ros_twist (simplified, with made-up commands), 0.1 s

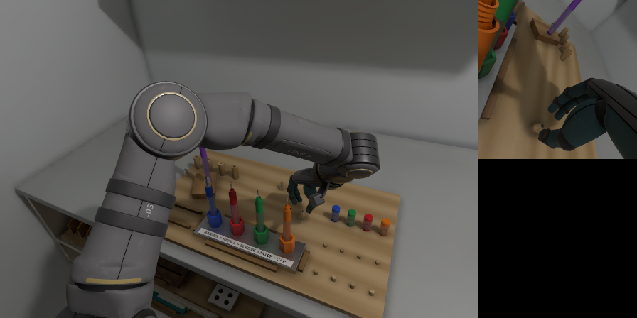R 502 -80 861, 0 0 -100, 50 87 0, 24, tips 13 21 105, 20 58 105, 5 58 106. Base. Camera 23 -215 1354, 69 42 -59, 46 -89 -9

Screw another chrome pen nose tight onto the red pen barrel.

twist: {linear: {x: 0.003, y: -0.001, z: -0.086}, angular: {x: 0.00, y: 0.00, z: 0.00}}
gripper: {position: 0.025}
thumb: {thumb_x: 0.000, thumb_y: 0.000, thumb_z: 0.000}
index: {index_x: 0.000, index_y: 0.000, index_z: 0.000}
middle: {middle_x: 0.000, middle_y: 0.000, middle_z: 0.000}
cmd_vel: {linear: {x: 0.000, y: 0.000}, angular: {z: 0.00}}
